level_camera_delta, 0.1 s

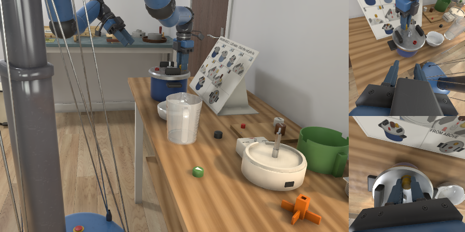R 52 338 1452, 0 100 0, 59 0 -81, 24. L -202 251 1521, 69 67 -28, -38 1 -93, 42. Base. Camera 488, 2 37 93, 100 -5 0

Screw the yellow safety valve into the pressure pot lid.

R500499500500552500476 L500500500 B500500500
